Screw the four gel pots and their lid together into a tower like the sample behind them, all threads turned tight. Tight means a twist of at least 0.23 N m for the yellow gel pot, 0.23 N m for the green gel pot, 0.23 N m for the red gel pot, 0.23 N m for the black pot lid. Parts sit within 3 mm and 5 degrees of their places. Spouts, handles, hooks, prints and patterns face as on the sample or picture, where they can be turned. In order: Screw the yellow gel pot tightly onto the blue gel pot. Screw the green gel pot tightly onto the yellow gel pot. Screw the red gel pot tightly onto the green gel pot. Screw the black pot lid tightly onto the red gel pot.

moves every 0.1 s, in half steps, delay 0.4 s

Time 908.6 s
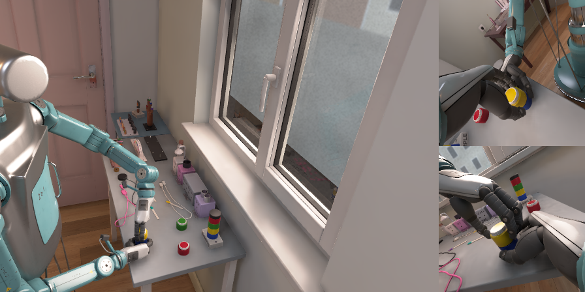C529 R453743487494537593600500506024t516520624i515573625m506545563e391700388 L452734488500600501478499598051t515486625i524421625m507420625e392672550

L501500498500384500500
L500500500501386498500
L500500500503406499500
L500500500502432501500
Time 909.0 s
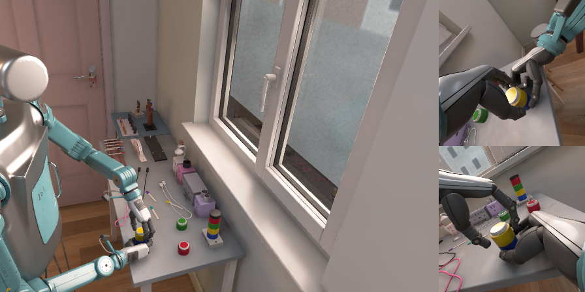C529 R452743487494537593600500506023t516520624i515573625m506545563e391700388 L452734488500600500421500561051t515486625i524421625m507420625e375684545

L500500500502462501500
hold
hold
Rt500527492i504474492 L499500497500500500500
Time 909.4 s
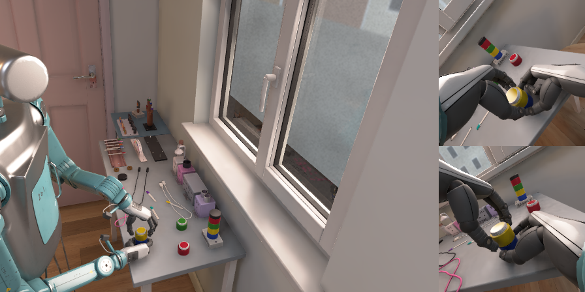C529 R452743487494537593600500506023t516520624i515573625m506545563e391700388 L452734488500600499401500485051t515486625i524421625m507420625e367697523

hold
Lt500497500i500502500m500502500
L501500498500504500500t500495500i500505500m500505500
L502500496500508500500t500495500
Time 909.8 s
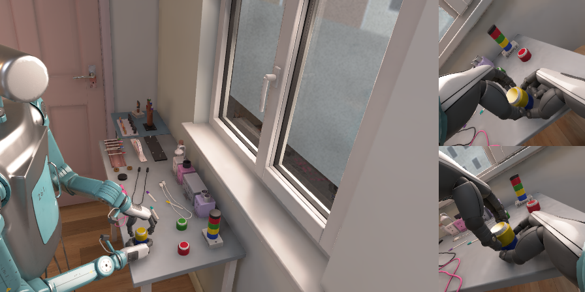C529 R452743487494537593600500506024t516520624i515573625m506545563e391700388 L452734488500600500407500462051t515486625i524421625m507420625e367698517

L501500498500508500500t500495500i500505500m500505500
L501500498500508500500t500496500i500505500m499500500
L501502498500528500500t500499500i500501500m500499500
L498502499500554500500t500489498i499505499m500505499
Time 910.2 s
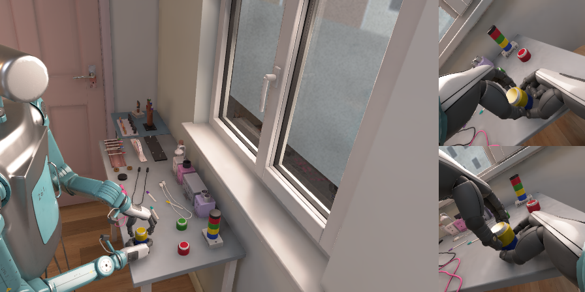C529 R452743487494537593600500506023t515520624i516573625m506545563e391700388 L452734488500600500407500463047t515484625i524422625m507422625e367698517

L499502502500582500500t502477494i499510497m500512496
L499502502500602500500t502468490i498516496m499516495
L497500501499610502500t502468490i498516496m499516495
L499500502499612502500t502468489i498517496m499517495
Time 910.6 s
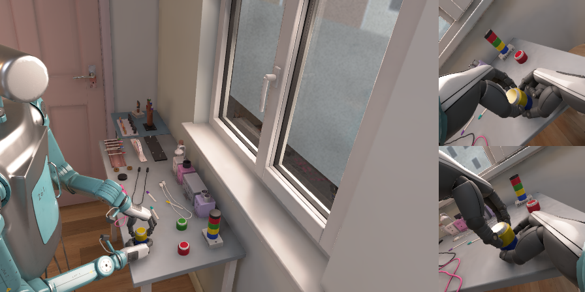C529 R452743487494537593600500506023t515520624i516573625m506545563e391700388 L452734487500600500404500473041t515481625i524427626m506424625e367697520

L499502502499612502500
L500502504499612502500m500517495
L500502504499614502500i498516496
L501502503499614502500
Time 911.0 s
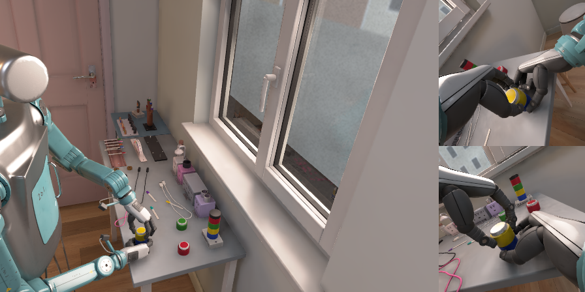C529 R453743487494537593600500506023t515520624i516573625m506545563e391700388 L452734487500600501408500539036t515478624i524428625m506426625e372688540

L502502501499614502500
L502502501499614502500
L502502501499614502500
L500502500502614501500
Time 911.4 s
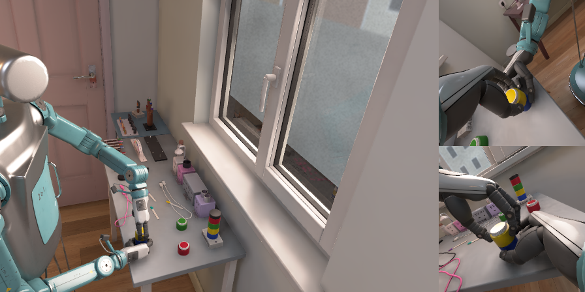C529 R452743487494537593600500506023t515520624i515573625m506545563e391700388 L452734488500600501456499590036t515478624i524428625m506426625e387675550

L501502498502614501500
L501502498502616501500
L501502498502616501500
L501502498502612501500
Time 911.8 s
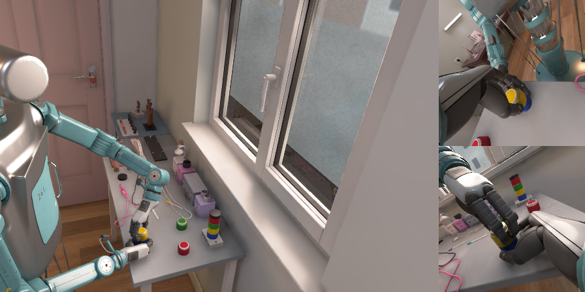C529 R453743487494537593600500506023t515520624i515573625m506545563e391700388 L452734488501600500544500590036t516478624i524428625m506426625e405671540

Rt501526493 L501500498502592501500e532474452
L498502499502570501500
L498502499502540501500t501469490i498515496m500515495
Lt500475493i499511497m500512496
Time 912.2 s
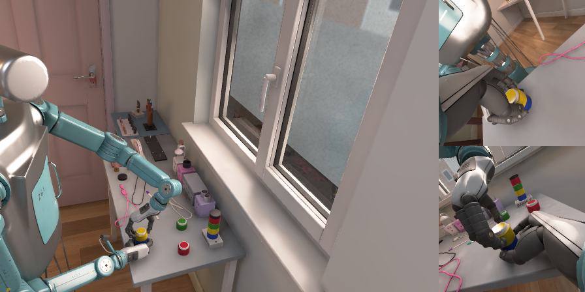C529 R452743487494537593600500506023t515520624i516573625m506545563e391700388 L452734488501600500596499529036t516479624i524429625m506427625e419666524

Lt501472492i499513497m500514496
Lt501469490i498515497m500515495
Lt501473492i498512497m500513496
L498502499500496500500t500489498i499505499m500505499
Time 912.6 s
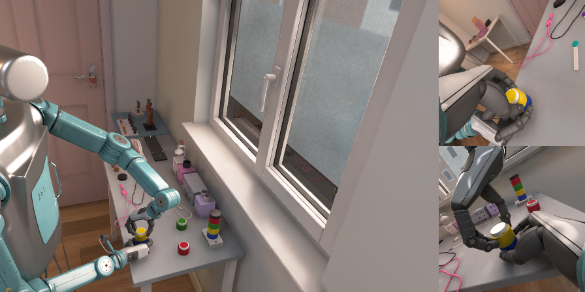C529 R452743487494537593600500506024t515520624i516573625m506545563e391700388 L452734488501600500598499479036t516479624i524429625m506427625e423662517

L498502499500492500500t500501500i500499500m500499500
L498502499500492500500t500501500i500499500
L500502500500490500500t500501500i500498500m500498500
L500500500500474500500t500501500i500497500m500497500
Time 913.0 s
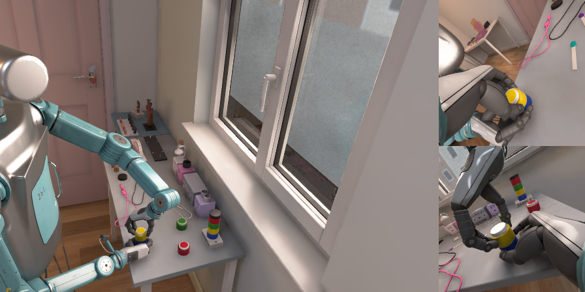C529 R452743487494537593600500506024t515520624i516573625m506545563e391700388 L452734488500600500597500477036t516479624i524429625m506427625e423662517

L500500500500452500500t500505500i500494500m500495500e495502518
L500500500500426500500t500506500i500493500m500495500
Rt502527493 L500500500500406500500i500496500m500498500
L500500500500396500500t500501500
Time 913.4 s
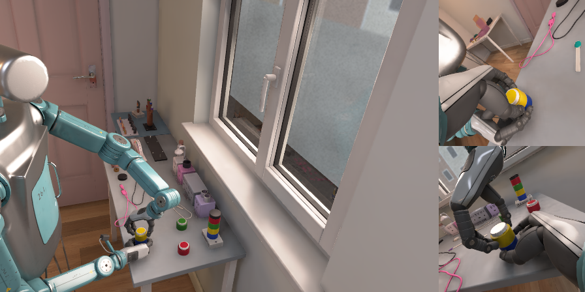C529 R452743487494537593600500506024t515520624i516573625m506545563e391700388 L452734488501600500598499483041t516482624i524427625m506425625e423662517

L500500500498394499500e448520577
L500500500498392499500
L500500500498392499500
L498500499498394499500
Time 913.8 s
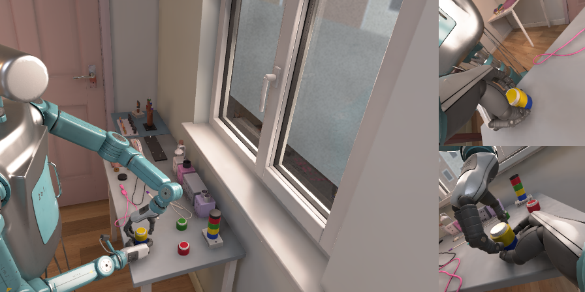C529 R453743487494537593600500506024t515520624i516573625m506545563e391700388 L452734488500600501597499522051t516486624i524421625m506420625e419664524

L498500499498394499500
L500500500500394500500e424510557
L500500500500394500500
L497500496498396499500e423526521
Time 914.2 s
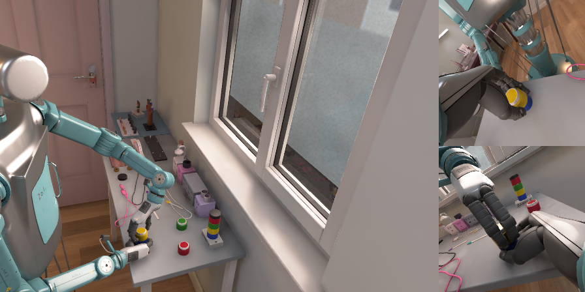C529 R453743487494537593600500506024t516520624i516573625m506545563e391700388 L452734488500600501545499589051t516487624i524420625m506421625e407669540

L499498497496398498500e421546495
L498500499498396499500
L501502498500394500500
L502500501501408498500
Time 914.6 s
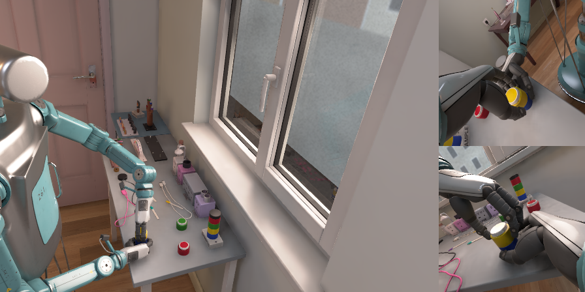C529 R452744487494537593600500506024t516520624i516573625m506545563e391700388 L452735488500600502471498596051t516487624i524420625m506421625e391672551

L502500501501430498500
L500500500500458500500
hold
hold
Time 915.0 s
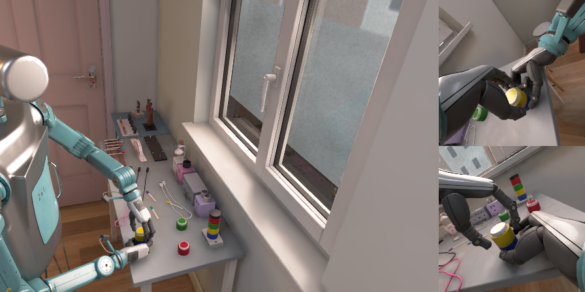C529 R452744487494537593600500506024t516520624i516573625m506545563e391700388 L452734488500600500413500550051t516487624i524420625m506421625e376682547

L500502500
hold
hold
L498500499500504500500t499495500i500504500m500504500
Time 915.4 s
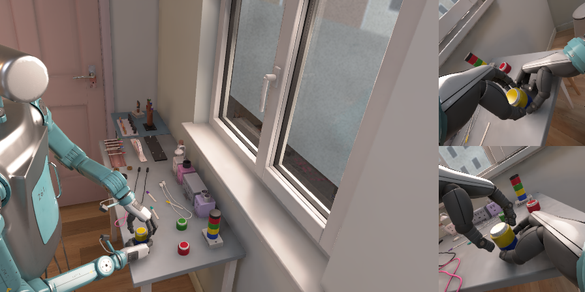C529 R452743487494537593600500506024t516520624i516573625m506545563e391700388 L452734488500600499402500518051t516487624i524420625m506421625e372689539

L498500499500508500500t499494500i500505500m500505500
L500500500502508501500i500505500m500505500
L500502500500510500500t500495500i500505500m500505500
L498502499500530500500t500496500i500505500m501500500
L497502501500556500500t500501500i500505500
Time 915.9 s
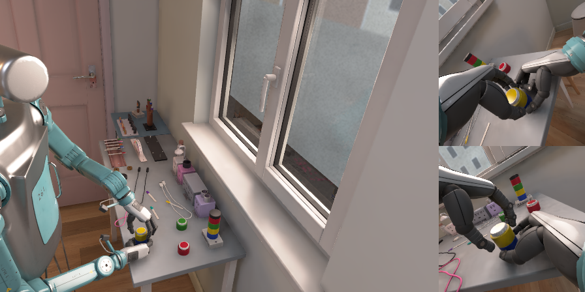C529 R452743487494537593600500506024t516520624i516573625m506545563e391700388 L452734488500600500402500520047t515485624i524422625m506422625e372689539

L499502502501582503500t501489498i499505499m500506498
L499502502499596502500t502476494i498511497m499513496
L499502502499588502500t504466489i498515496m499518494
L499500502498574499500m499516495
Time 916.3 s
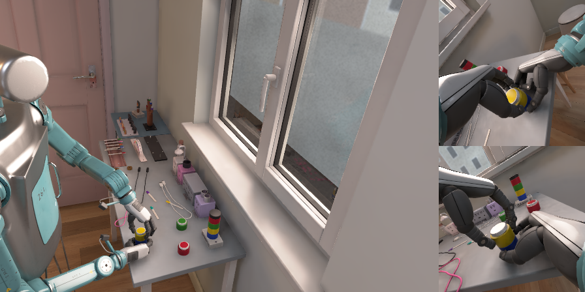C529 R452743487494537593600500506024t516520624i516572625m506545563e391700388 L452734487500600500407500536040t515481625i524427626m506425626e373687542

L500500500500564500500t503467489i498517496m500517495
L500500500499560502500
L500500500499558502500
L500500500500558500500
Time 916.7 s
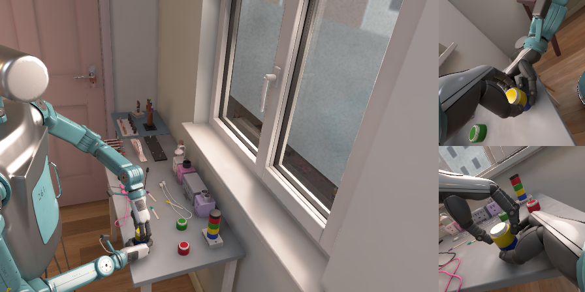C529 R452744487494537593600500506024t516520624i516572625m506545563e391700388 L452734488500600501445499584037t515479624i524428625m506427625e384675552

L500500500500556500500
L500500500500556500500
L500500500500558500500
L500500500500558500500
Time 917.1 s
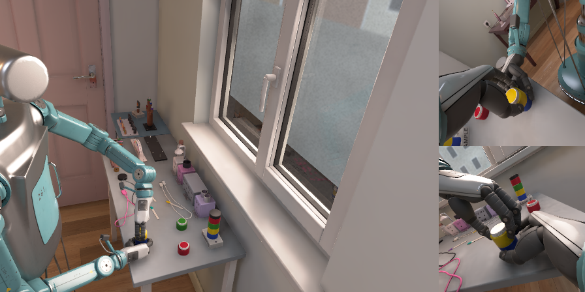C529 R452744487494537593600500506024t516520624i516572625m506545563e391700388 L452734488500600500486500599036t516479624i523428625m506427625e392671551

Rt502528492i503476493 L500502500502558501500
L500502500502556501500t499467489
L498500499500542500500
R500500500500500500500 L500500500500496500500t494467489
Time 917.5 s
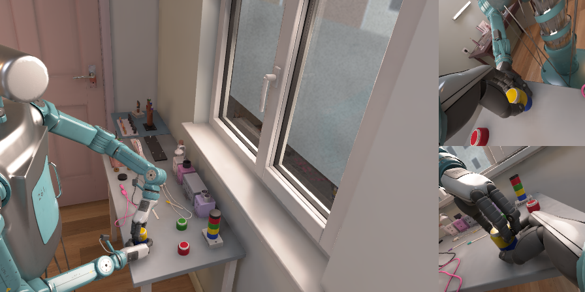C529 R452744487494537593600500506024t516519624i516572625m506545563e391700388 L452734488500600500526500596036t518479624i523428625m506427625e401670545

hold
hold
hold
Lt493467489i499517496
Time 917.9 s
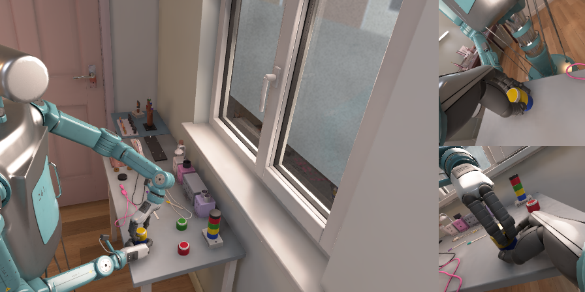C529 R452744487495537593600500505024t517518625i515571624m506545563e390700389 L452734488500600500555500584036t522479624i523428625m505429625e409669538

Lt495472491i500515496m500513495
L500500500500498500500t497488498i500506499m500506499
Rt499529492i503477494 L500500500500494500500t501500500i499500500m500500501
L500500500500494500500t500501500i499499500m500499500
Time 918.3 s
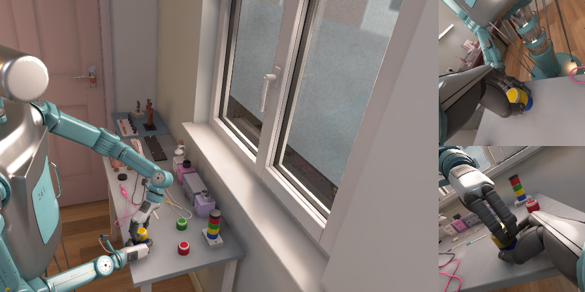C529 R453744487495537593600500505024t517519625i515571625m506545563e390700389 L452734488500600500548500588036t520479624i523428625m506428625e407669539

L500500500500494500500t500501500i499498500m500498500
L500484500500490500500t499501500i500498500m500498500
L504466502500480500500t499504500i500495500m500495500
L521454516500460500500t497508500i501493500m501492500
